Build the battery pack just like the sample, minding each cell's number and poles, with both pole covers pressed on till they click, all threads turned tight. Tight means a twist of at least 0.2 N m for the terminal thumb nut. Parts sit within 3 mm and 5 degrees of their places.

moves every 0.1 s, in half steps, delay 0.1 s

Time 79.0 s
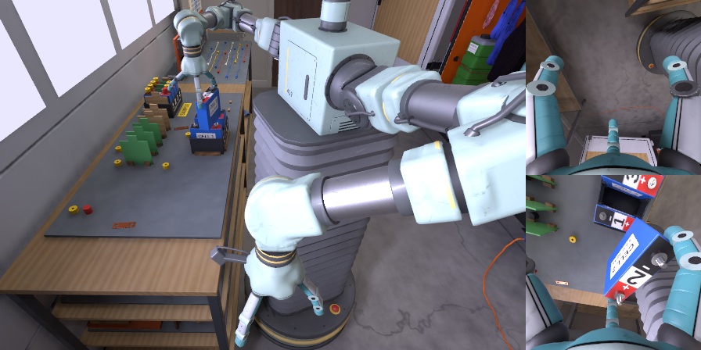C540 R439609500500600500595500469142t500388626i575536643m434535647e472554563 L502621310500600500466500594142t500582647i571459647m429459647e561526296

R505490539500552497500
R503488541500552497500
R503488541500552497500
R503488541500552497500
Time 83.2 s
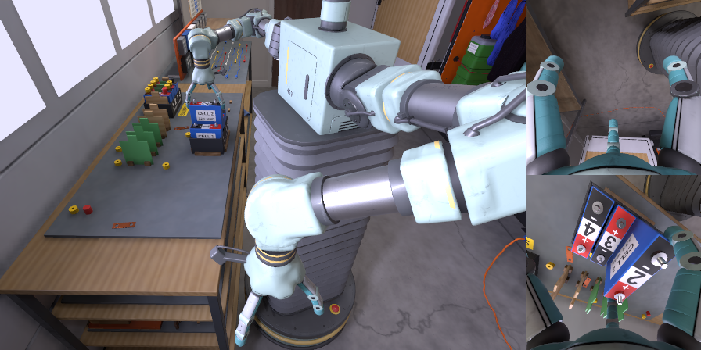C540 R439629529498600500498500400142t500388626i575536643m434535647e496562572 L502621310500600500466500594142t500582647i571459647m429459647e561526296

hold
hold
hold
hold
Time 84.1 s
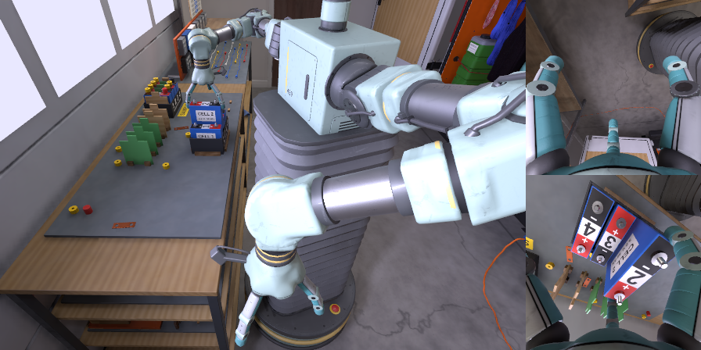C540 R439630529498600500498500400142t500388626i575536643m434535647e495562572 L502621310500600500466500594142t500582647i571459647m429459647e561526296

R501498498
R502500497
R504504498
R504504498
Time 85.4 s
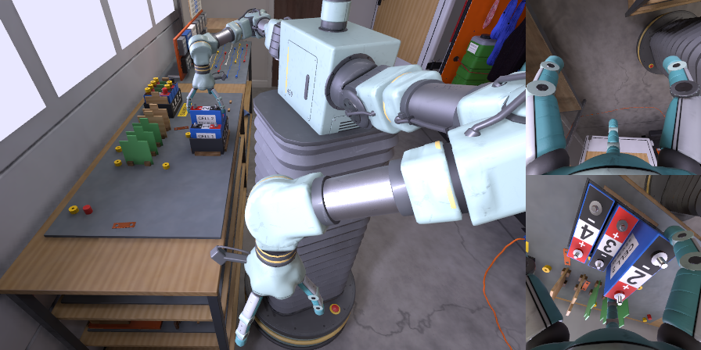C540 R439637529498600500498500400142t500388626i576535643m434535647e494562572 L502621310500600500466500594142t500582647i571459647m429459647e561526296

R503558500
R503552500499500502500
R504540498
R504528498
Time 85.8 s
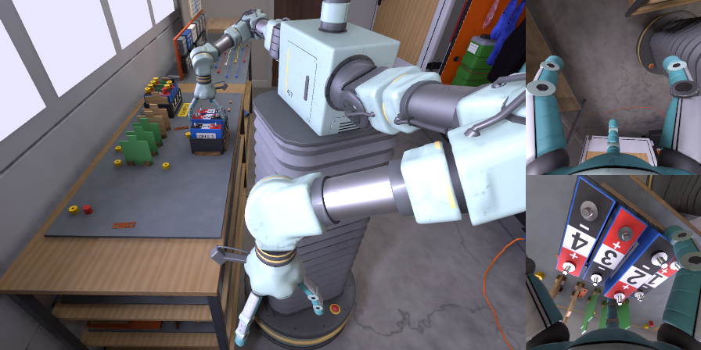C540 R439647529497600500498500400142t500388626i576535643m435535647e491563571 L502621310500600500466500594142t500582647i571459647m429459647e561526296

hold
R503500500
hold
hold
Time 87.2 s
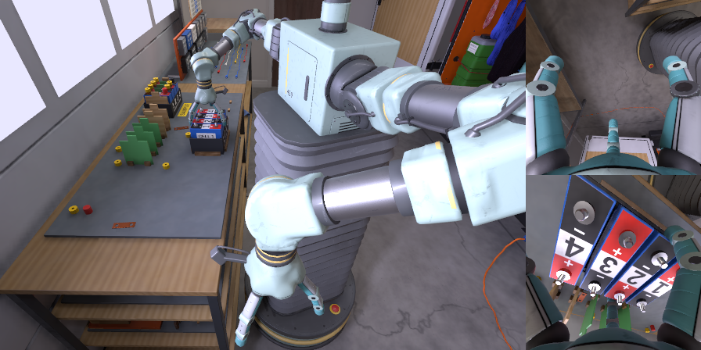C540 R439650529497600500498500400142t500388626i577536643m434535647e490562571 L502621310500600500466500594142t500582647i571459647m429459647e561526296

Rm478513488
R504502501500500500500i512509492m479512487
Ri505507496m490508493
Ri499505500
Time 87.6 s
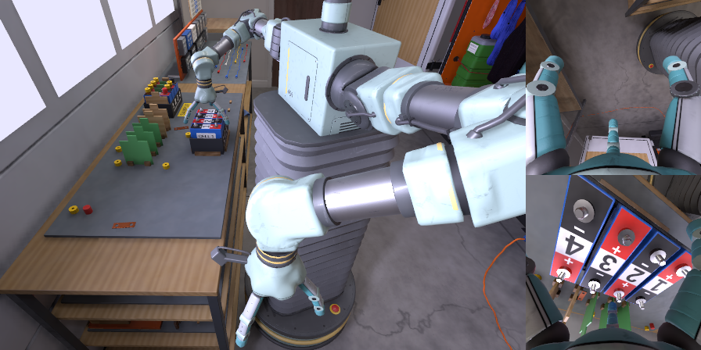C540 R439649529497600500498500400142t500388626i594548632m410550634e490562571 L502621310500600500466500594142t500582647i571459647m429459647e561526296

Ri496503502m500502500
Ri496501503m501500501
Ri497500503
hold
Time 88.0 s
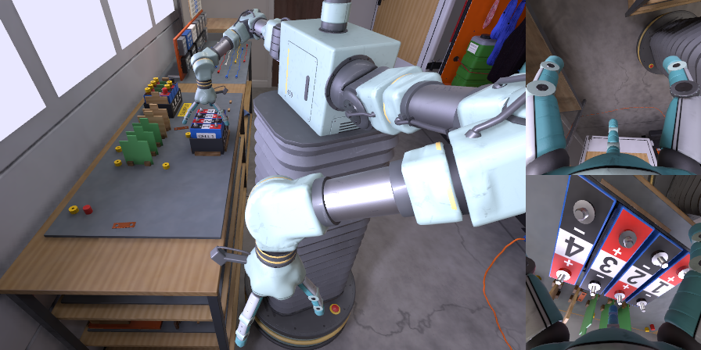C540 R439650529497600500498500400142t500388626i590551634m411551635e490562571 L502621310500600500466500594142t500582647i571459647m429459647e561526296

hold
R503490500t500532519i474486512m526486512
R503482500t500542521i471484512m529484512
R503476500t500537517i475486509
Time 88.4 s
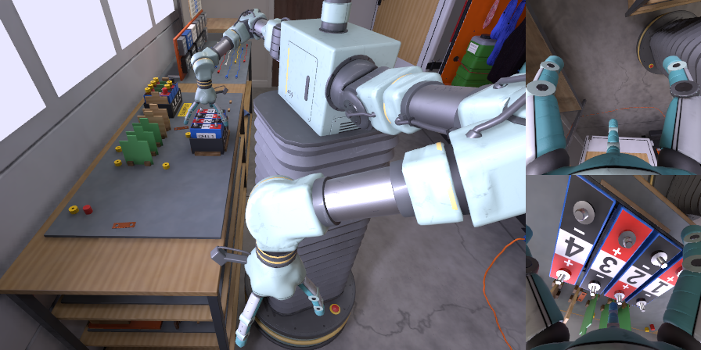C540 R439649529497600500498500400142t500412641i575543643m428542644e490562571 L502621310500600500466500594142t500582647i571459647m429459647e561526296

R500472500i494497504m516491503
R498466499t500505504i486493506m510495504
R498460496t500516507i467483508m528485506
R498452493t500532507i445471503m547476501
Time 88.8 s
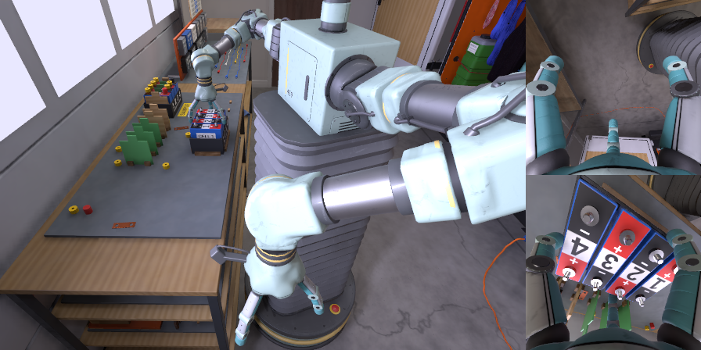C540 R439646530497600500498500400142t500421647i573539645m434536646e492562571 L502621310500600500466500594142t500582647i571459647m429459647e561526296

R496446492t500545504i432466495m560470493
R494450495i445472492m545475489
R489450494t500529491i457479475m535480477
R486456492t500530483i479487481m520487483
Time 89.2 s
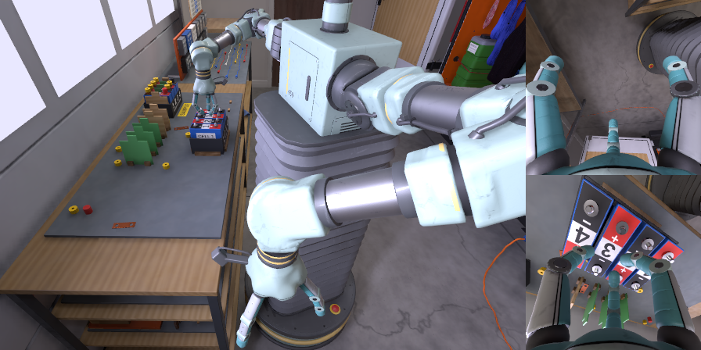C540 R438638528497600500498500400020t500466650i509505640m492505638e493562572 L502621309500600500466500594142t500582647i571459647m429459647e561526296

R478466485t500473498i518510508m482510509
R470476476t500463502i514511512m485511513
R461484469t500469505i513511512m486511512
R455488464t500497499
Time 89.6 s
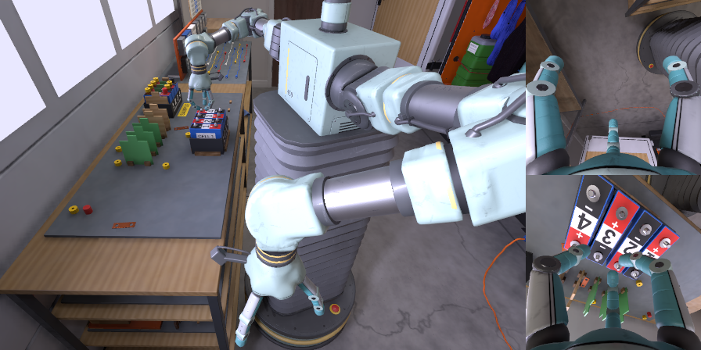C540 R433633525497600500498500400051t500445647i520511646m480511646e488561570 L502621310500600500466500594142t500582647i571459647m429459647e561526296

R452492464t500496499
R452494464t500493499
R453496466t500500499
R453496466500500500500t500512499e434484468
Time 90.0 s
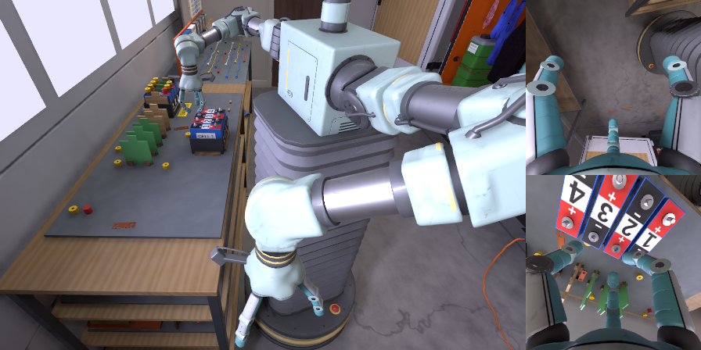C540 R425633519497600500498500400052t500444647i520512647m480511646e479559566 L502621310500600500466500594142t500582647i571459647m429459647e561526296

R452498464t500514500e436484465
R452498464t500512500e436484462
R452498464500500500500t500512500e440488460
R452498464t500512500e443490460
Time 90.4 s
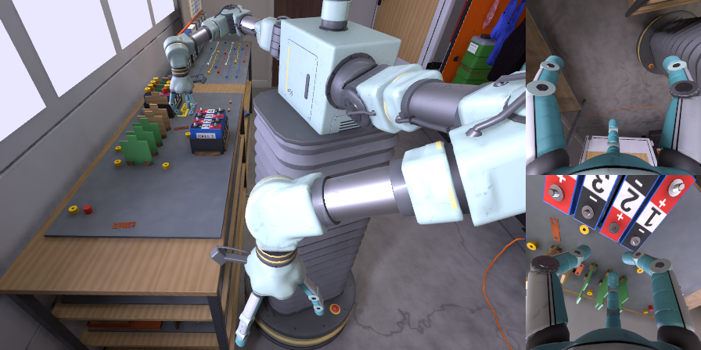C540 R418633514498600500498500400043t500458647i520512647m480511646e469557561 L502621310500600500466500594142t500582647i571459647m429459647e561526296

R452498464t500512500e444492461
R452498464500500500500t500512500e445492459
R452498464t500508499i496497498m504498499e447492458
R452498464t500516493i478487487m522488488e446494455
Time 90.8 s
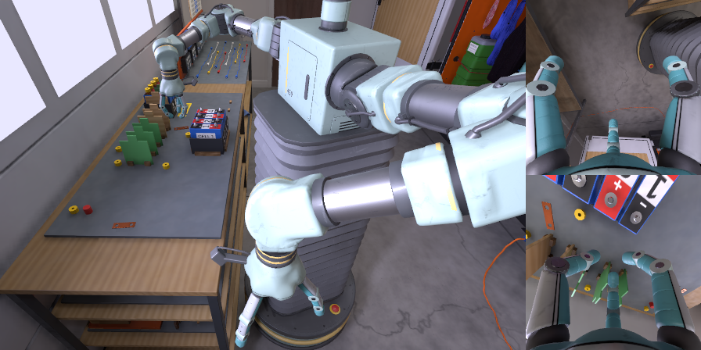C540 R410633508498600500498500400032t500473646i520512647m480511646e461556555 L502621310500600500466500594142t500582647i571459647m429459647e561526296

R452498464t500503500i500500499m500501500e449494455
R452498464500500500500t500506498i494497497m506497497
R453496466t500496504i512507506m488507506
R453496466
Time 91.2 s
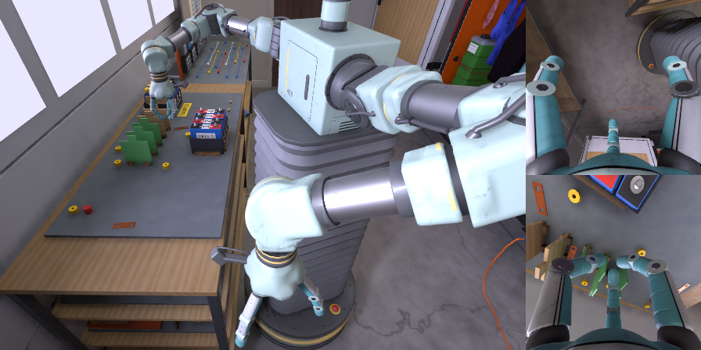C540 R402633503498600500498500400017t500480644i512507643m488508643e454555548 L502621310500600500466500594142t500582647i571459647m429459647e561526296

R452496464500500500500
R453498463
R453498463
R452498464
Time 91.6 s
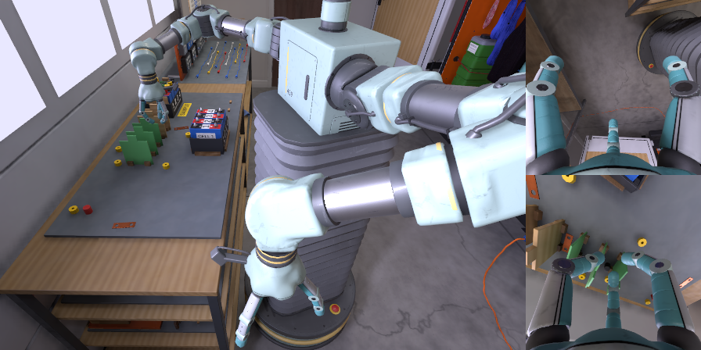C540 R394633497499600500498500400030t500477647i519511646m481512647e447555541 L502621310500600500466500594142t500582647i571459647m429459647e561526296

R452498464498500499500
R453498466
R455498467
R456498468
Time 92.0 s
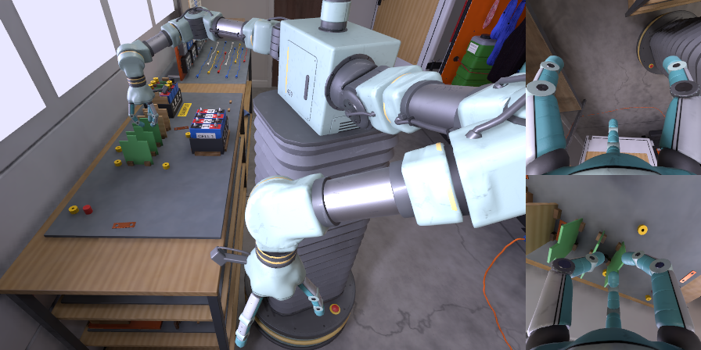C540 R386633491500600500498500400030t500477647i520511646m480512647e441555533 L502621309500600500466500594142t500582647i571459647m429459647e562526296

R458498469
R460498471
R461498472
R464498474
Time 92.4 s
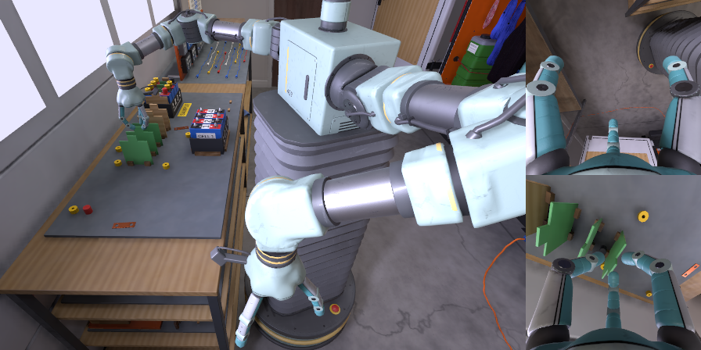C540 R379633486500600500498500400030t500477647i520511646m480512647e437556525 L502621309500600500466500594142t500582647i571459647m429459647e562526296

R470498476500500500500
R475498480
R480496484
R482496488
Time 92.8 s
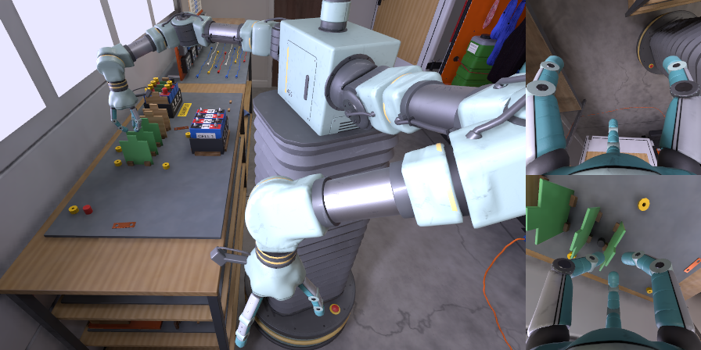C540 R374633483500600500498500400030t500477647i520511646m480512647e434557519 L502621309500600500466500594142t500582647i571459647m429459647e562526296

R484498488
R489502491
R495506496
R500506500
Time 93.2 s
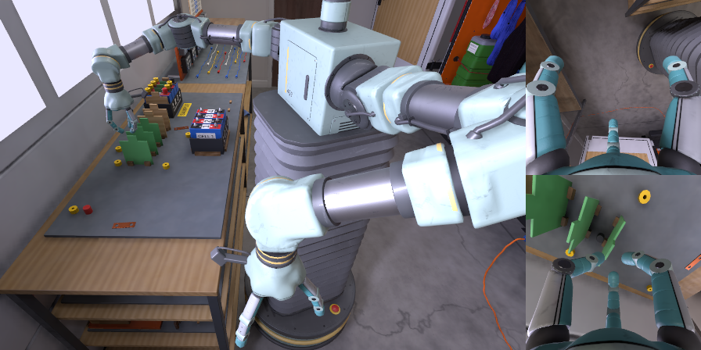C540 R372634481500600500498500400030t500477647i520511646m480512647e432558515 L502621309500600500466500594142t500582647i571459647m429459647e562526296

R502506501
hold
hold
hold
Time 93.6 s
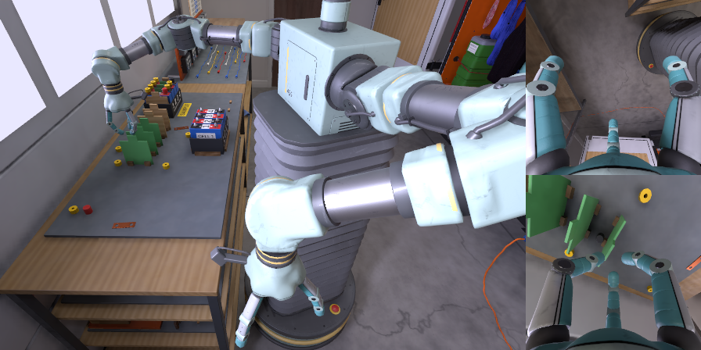C540 R372635481500600500498500400030t500477647i520511646m480512647e432558515 L502621309500600500466500594142t500582647i571459647m429459647e562526296

hold
hold
hold
R502498504
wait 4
R505506507
R506516512
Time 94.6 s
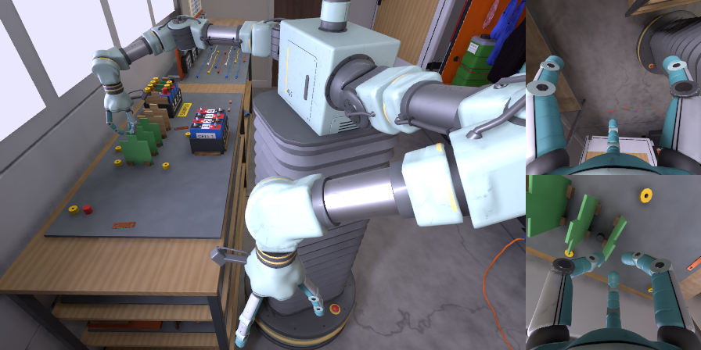C540 R372635481500600500498500400030t500477647i520511646m480512647e432558515 L502621309500600500466500594142t500582647i571459647m429459647e562526296

R506526512501500498500
R504532511
R503536505
R503534502
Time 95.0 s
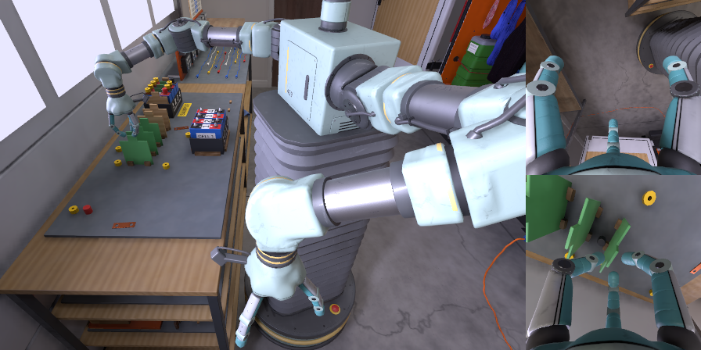C540 R372640483501600500498500400030t500477647i520511646m480512647e432561515 L502621310500600500466500594142t500582647i571459647m429459647e562526296

R503524502
hold
R503502502
hold
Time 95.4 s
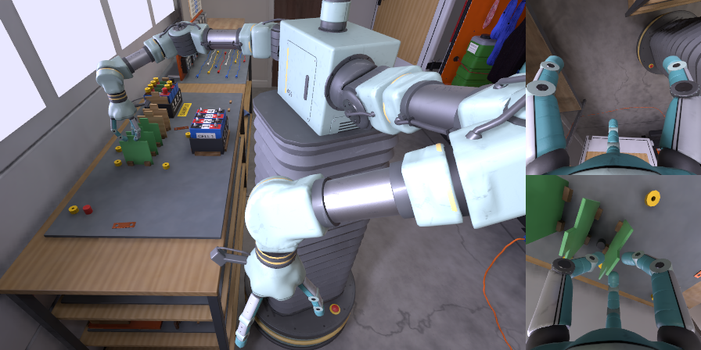C540 R372643483501600500498500400030t500477647i520511646m480512647e432563515 L502621309500600500466500594142t500582647i571459647m429459647e562526296

hold
Rt500505500i496498500m505497500
hold
Rt500506500i496497500
Rt500506500i496497500m505497500
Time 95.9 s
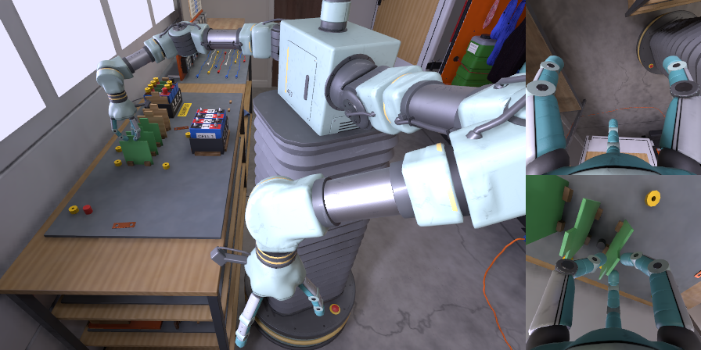C540 R372643483501600500498500400021t500481647i516510647m485509647e432563515 L502621309500600500466500594142t500582647i571459647m429459647e562526296

Rt500505500i496497500m505497500
Rt500505500i496498500m505497500
Rt500505500i495498500m505497500
Rt500505500i495498500m505497500
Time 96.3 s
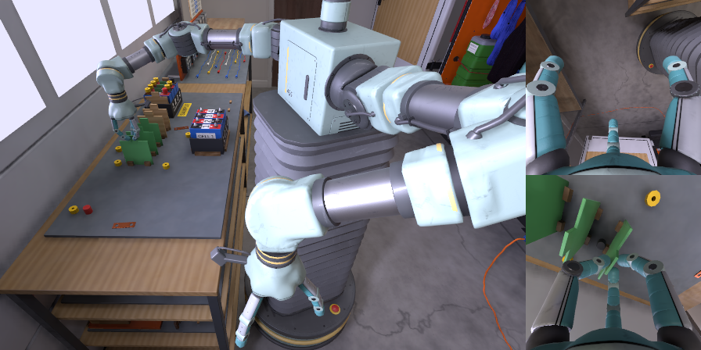C540 R372643483501600500498500400010t500487647i512507647m489507647e432563515 L502621309500600500466500594142t500582647i571459647m429459647e562526296

Rt500501500i495497500m505496500
Ri495497500m506496499
Ri495496499
Rt500503499i498498499
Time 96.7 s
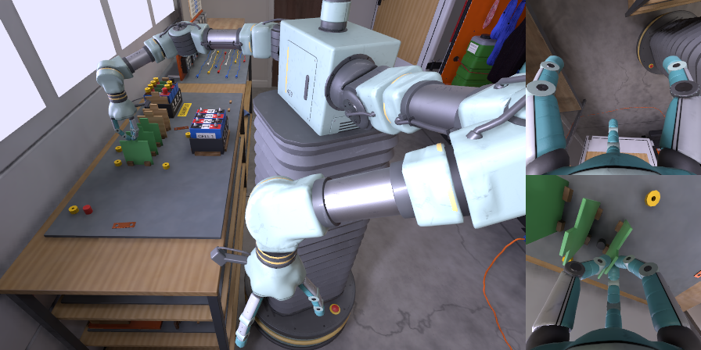C540 R372643483501600500498500400004t500487648i508505648m493505648e432563515 L502621309500600500466500594142t500582647i571459647m429459647e562526296

Rt500511495i489493493m512492492
Rt500519490i480488485m521487484
Rt500524485i474485478m527483476
Rt500523486i475485479m526484477
Rm526484478
hold
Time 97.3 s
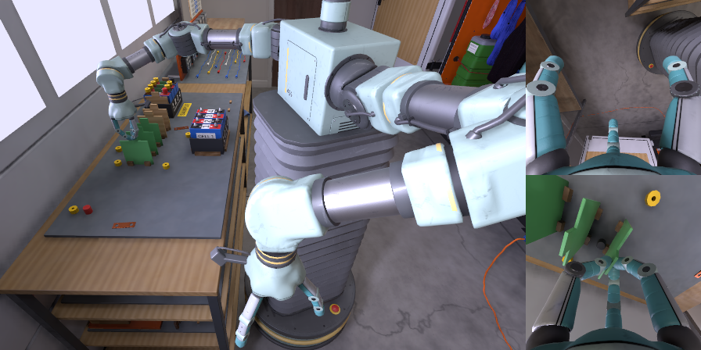C540 R372643483501600500498500400000t500489647i506504646m495504647e432563515 L502621309500600500466500594142t500582647i571459647m429459647e562526296

R502494501
R502490501
R502482501
R504474501
R506458502
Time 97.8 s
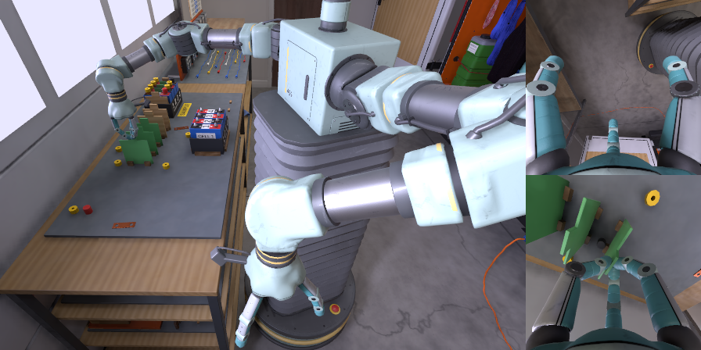C540 R372641483500600500498500400000t500489647i506504646m495504647e432562515 L502621309500600500466500594142t500582647i571459647m429459647e562526296

R510438503
R524416509502500501500
R548394517504500501500e523428549
R578386531507500501500
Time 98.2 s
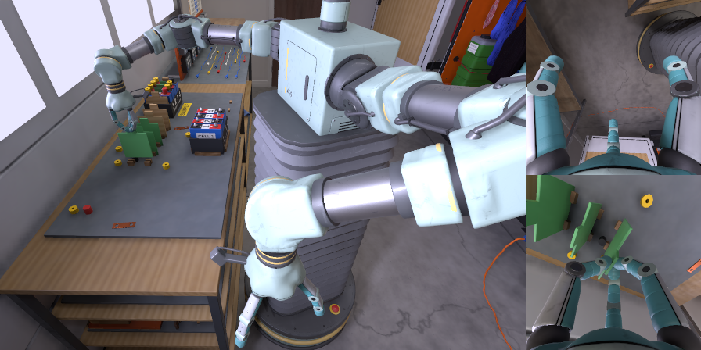C540 R375631484500600501498501400000t500489647i506504646m495504647e434555520 L502621309500600500466500594142t500582647i571459647m429459647e562526296

R607390542508500499500
R631404550511500499500
R644420553511500499500
R652432556513500500500
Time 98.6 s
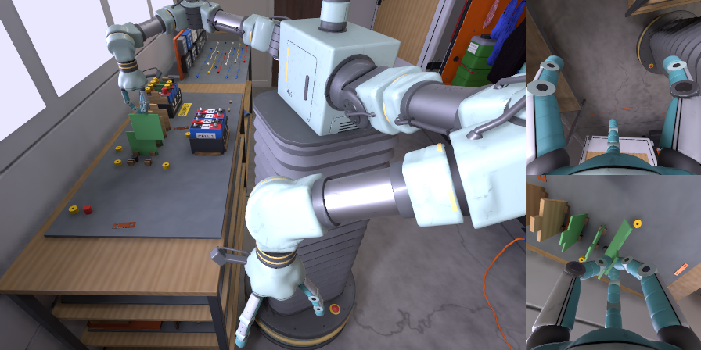C540 R393615491499600506498506400000t500489647i506504646m495504647e444544535 L502621310500600500466500594142t500582647i571459647m429459647e562526296

R653438558514500498500
R655442559514500498500
R655444559514500498500
R655458559512502497500
